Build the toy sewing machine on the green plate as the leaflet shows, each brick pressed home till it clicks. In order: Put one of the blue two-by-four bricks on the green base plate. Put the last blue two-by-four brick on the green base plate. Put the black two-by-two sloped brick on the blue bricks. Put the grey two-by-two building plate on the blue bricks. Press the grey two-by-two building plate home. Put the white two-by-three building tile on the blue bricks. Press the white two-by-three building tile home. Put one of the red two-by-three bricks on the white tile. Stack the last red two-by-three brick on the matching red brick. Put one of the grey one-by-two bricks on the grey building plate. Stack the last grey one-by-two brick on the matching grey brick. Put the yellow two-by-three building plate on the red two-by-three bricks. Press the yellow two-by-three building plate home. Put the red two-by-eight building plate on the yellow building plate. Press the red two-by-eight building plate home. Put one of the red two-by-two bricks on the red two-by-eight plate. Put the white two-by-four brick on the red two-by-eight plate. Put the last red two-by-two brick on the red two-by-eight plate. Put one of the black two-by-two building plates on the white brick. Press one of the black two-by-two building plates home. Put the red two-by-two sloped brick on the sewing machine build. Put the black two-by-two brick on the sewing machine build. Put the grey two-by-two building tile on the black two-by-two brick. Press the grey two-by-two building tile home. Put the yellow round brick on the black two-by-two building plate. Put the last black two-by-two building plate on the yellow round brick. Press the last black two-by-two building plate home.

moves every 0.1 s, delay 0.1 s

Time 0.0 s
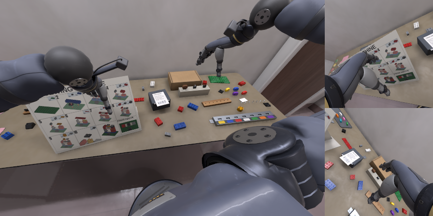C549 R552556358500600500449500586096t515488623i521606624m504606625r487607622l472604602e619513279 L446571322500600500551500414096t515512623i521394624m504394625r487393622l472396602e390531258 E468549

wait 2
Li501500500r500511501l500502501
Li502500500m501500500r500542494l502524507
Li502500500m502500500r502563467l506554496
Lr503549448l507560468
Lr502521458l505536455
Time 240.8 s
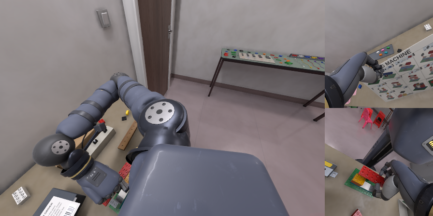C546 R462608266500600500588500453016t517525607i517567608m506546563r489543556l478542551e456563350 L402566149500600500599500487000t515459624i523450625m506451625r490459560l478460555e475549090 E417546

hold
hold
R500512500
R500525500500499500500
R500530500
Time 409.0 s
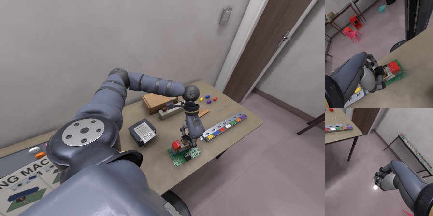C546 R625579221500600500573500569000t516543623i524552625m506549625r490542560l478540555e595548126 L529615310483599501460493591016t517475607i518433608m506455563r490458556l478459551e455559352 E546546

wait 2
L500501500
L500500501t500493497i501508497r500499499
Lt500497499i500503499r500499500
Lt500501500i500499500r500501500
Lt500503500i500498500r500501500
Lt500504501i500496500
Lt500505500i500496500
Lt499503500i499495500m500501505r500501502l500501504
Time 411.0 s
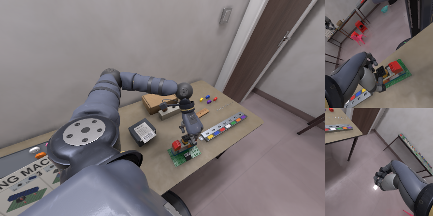C546 R625579221500600500573500569000t516543623i524552625m506549625r490542560l478540555e595548126 L529612311499600500460499592024t516480607i516426608m506456574r490460565l479461559e447559351 E546546

L493504517500500500500
L498506506
L500507500
L501508500
L500509500
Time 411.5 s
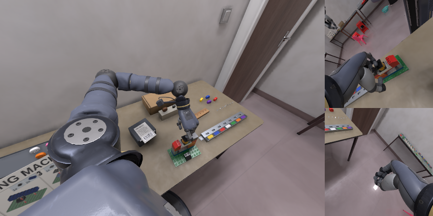C546 R625579221500600500573500569000t516543623i524552625m506549625r490542560l478540555e595548126 L527614317500600500460500592024t516480607i517427607m506456574r490460566l479461560e443559350 E546546

L499511500
L499513501
L499514501i499497505
L499513502i499496507
Li498495508
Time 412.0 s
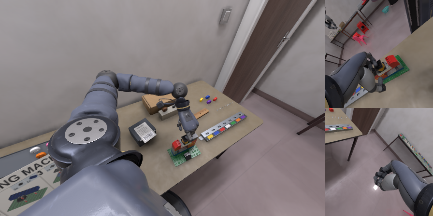C546 R625579221500600500573500569000t516543623i524552625m506549625r490542560l478540555e595548126 L528616317501600499460502592023t516480607i517429603m506456574r490460566l479461560e443560351 E546546

Li498493509
Li498492509
Li497491510
Li497490510
L499511503
L498503504
L498493504t500503500i497486508
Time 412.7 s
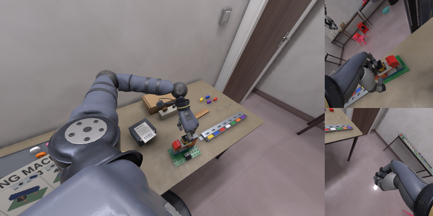C546 R625579221500600500573500569000t516543623i524552625m506549625r490542560l478540555e595548126 L528615317502600499460502592023t516480607i517428606m506456574r490460566l479461560e443560350 E546546

L500480502t499505501i497485506
L501465500t499506504i499489504
L500454499t499507508i500497504e502482502
L500452499i501502504
L500461500t500506508i501502505
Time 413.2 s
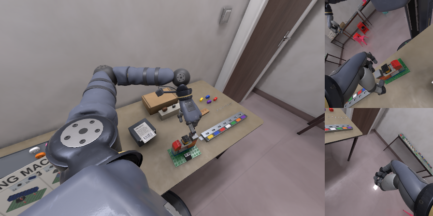C546 R625579221500600500573500569000t516543623i524552625m506549625r490542560l478540555e595548126 L527598317500600500460500592040t515489613i514412616m506456574r490460566l479461560e443555350 E546546

L500474501t500504506
L500487501
hold
hold
hold
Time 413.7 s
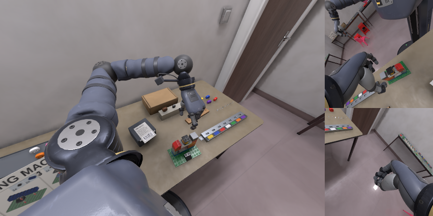C546 R625579221500600500573500569000t516543623i524552625m506549625r490542560l478540555e595548126 L527588317500600500460500591044t515493620i515413621m506456574r490460566l479461560e443551351 E546546

hold
hold
hold
hold
hold
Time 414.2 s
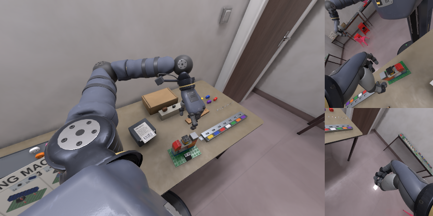C546 R625579221500600500573500569000t516543623i524552625m506549625r490542560l478540555e595548126 L527588317500600500460500592044t515493620i515413621m506456574r490460566l479461560e444551351 E546546

hold
hold
hold
hold
hold
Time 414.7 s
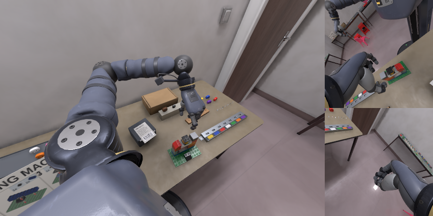C546 R625579221500600500573500569000t516543623i524552625m506549625r490542560l478540555e595548126 L527588317500600500460500592044t515493620i515413621m506456574r490460566l479461560e444551351 E546546

done
